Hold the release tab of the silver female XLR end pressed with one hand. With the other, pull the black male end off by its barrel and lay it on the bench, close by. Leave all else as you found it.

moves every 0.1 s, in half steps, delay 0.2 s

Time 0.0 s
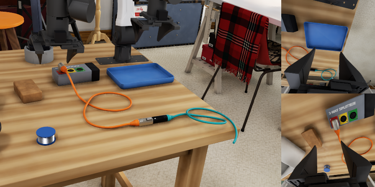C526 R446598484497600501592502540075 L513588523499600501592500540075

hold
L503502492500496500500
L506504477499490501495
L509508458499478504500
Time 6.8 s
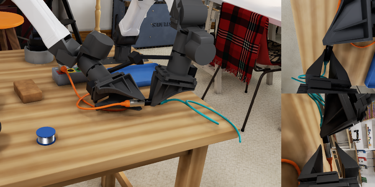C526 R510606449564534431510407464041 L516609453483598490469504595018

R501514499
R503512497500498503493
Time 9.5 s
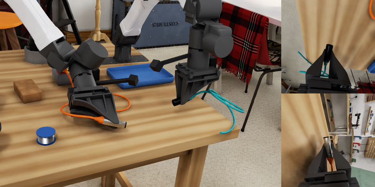C526 R495612431538539416517408465019 L536609458508600497461506592018

R514500509501494501500 L500504492497498503500
R528504517504488501500 L499516487496496510500
R543502528506480503500 L493528482494496520500
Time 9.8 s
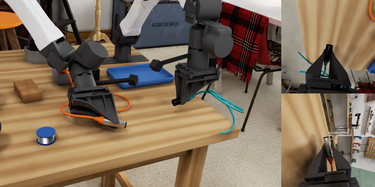C526 R495612432538539417517408465019 L537609458508600497461506592018

R555502536508474503500 L490538479493494527500
R562504546511470506500 L492542480491492531500
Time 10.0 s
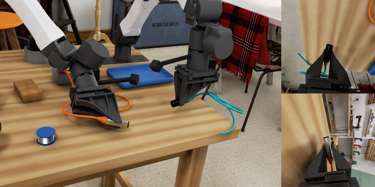C526 R498612433542541419520409464019 L536610457504600495460506591018

R563510550513468507500 L492542483493494530500
R560512550511466509500 L490542490497496520500
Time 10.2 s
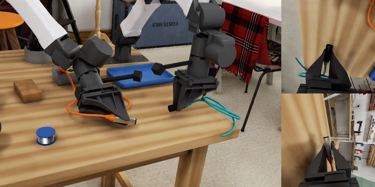C526 R503612437549544424524410463019 L534614455494600493458504591018

R556516546510468507500 L487542496501498510500
R545516535507476502500 L493536501
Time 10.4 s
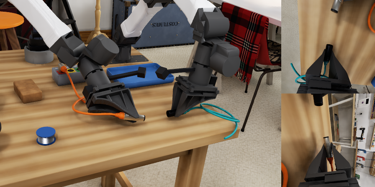C526 R509612441555548432530412462019 L533618454485598491456501590018

R532516522 L497528503503500503500
R517522512 L497522503
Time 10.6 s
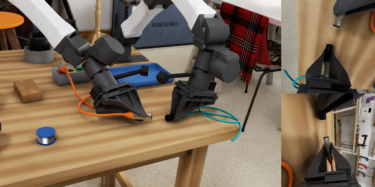C526 R514613445561551439535414463019 L532620454483598491456501590018

R507522507500496500500
R503516506
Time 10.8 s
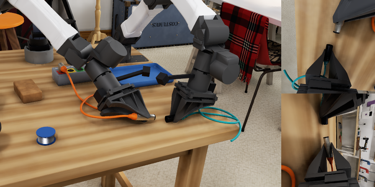C526 R515615446562552441536414463019 L532621454483598491455501590018

R504510507500498500500
hold
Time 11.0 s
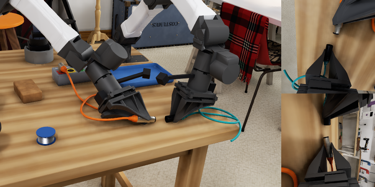C526 R516616447563552442536415463019 L532621454483598491456501590018

hold
R501510504500500500510 L496518501503500503510
R503510503500500500508
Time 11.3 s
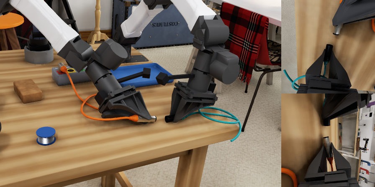C526 R516616447563552442536414463019 L532621454483598491456501590018

L499516501
R500514506 L497514503
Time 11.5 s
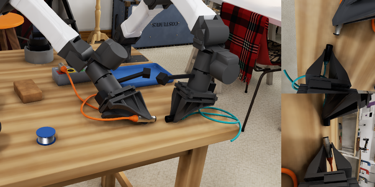C526 R516615447563551442535414463028 L532621453483598490455501590027

R498502510 L496496499500500500500
R498492513500500500500 L500476497499500499509
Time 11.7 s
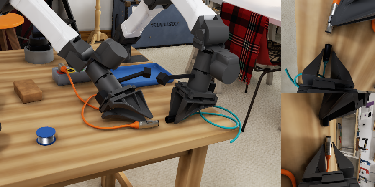C526 R516615447563551442535414463027 L532621454483598490455501589028

R495484521 L500452497
R490478530500500500504 L500430497496500499510
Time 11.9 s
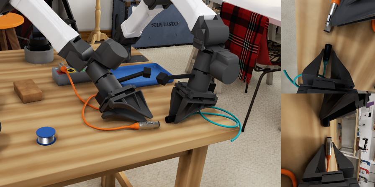C526 R516615447563551442535414463027 L532620453483598490455501589037

R485472537501498501500 L501408496
R482464537501498501510 L499398496496502499503
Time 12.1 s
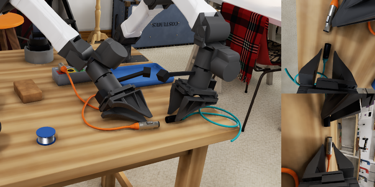C526 R516615448563551441535414463027 L532617454482598492455500589046

R481448535 L497418494499502499500
R481428532500500500506 L499454499500500500500
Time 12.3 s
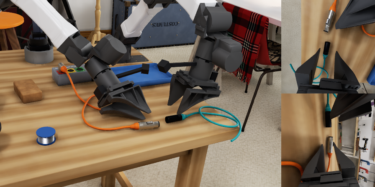C526 R514613452563552442536414463037 L532610454482598491455500589050

R480418528500502500500
R478420524
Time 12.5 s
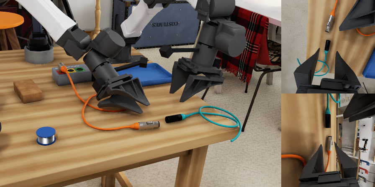C526 R513609455563552442537415463043 L532602453483598490456502590050

R481434518
R486452514 L499504499
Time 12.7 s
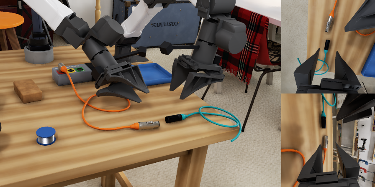C526 R511602457563552442537415463043 L532601454483598491456501590050

R490472510
R494482506
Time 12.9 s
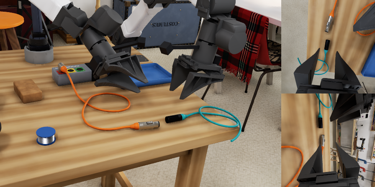C526 R510596459563552442537415463043 L532601454483598490456501590050

R497484503500500497500
hold
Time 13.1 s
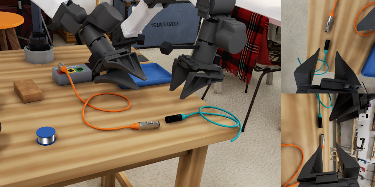C526 R510596459562553442537415463043 L532601454483598491456501590050

hold
hold
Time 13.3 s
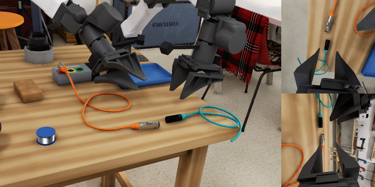C526 R509596459562553442538415463043 L532601454483598491456501590050

R497482503
hold
